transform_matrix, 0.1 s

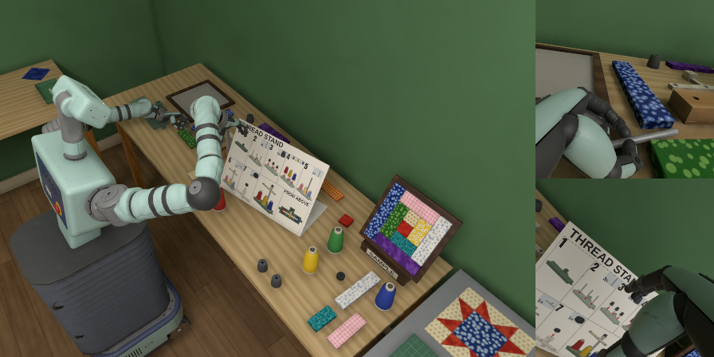R 531 -206 339, 0 0 -100, 100 0 0, 81, tips 13 -10 103, 18 89 104, 3 90 105. L 609 326 5, 11 -83 -55, -99 -13 -1, 0, tips 14 -30 90, 16 -46 91, 6 -38 52. Base. Camera -60 -1133 1287, 43 54 -72, 78 -63 1
right matrix: 0.001 1.000 -0.001 0.531 1.000 -0.001 0.000 -0.206 0.000 -0.001 -1.000 0.339; gripper: 0.081; thumb: 0.013 -0.010 0.103; index: 0.018 0.089 0.104; middle: 0.003 0.090 0.105
left matrix: 0.065 -0.992 0.110 0.609 -0.544 -0.128 -0.829 0.326 0.837 -0.006 -0.548 0.005; gripper: 0.000; thumb: 0.014 -0.030 0.090; index: 0.016 -0.046 0.091; middle: 0.006 -0.038 0.052
base: 0.000 0.000 0.000

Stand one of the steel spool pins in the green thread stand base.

right matrix: 0.001 1.000 0.000 0.531 1.000 -0.001 -0.001 -0.206 -0.001 0.000 -1.000 0.339
left matrix: 0.078 -0.992 0.101 0.609 -0.608 -0.127 -0.784 0.326 0.790 0.000 -0.613 0.020; thumb: 0.016 -0.035 0.088; index: 0.017 -0.041 0.088; middle: 0.005 -0.038 0.053
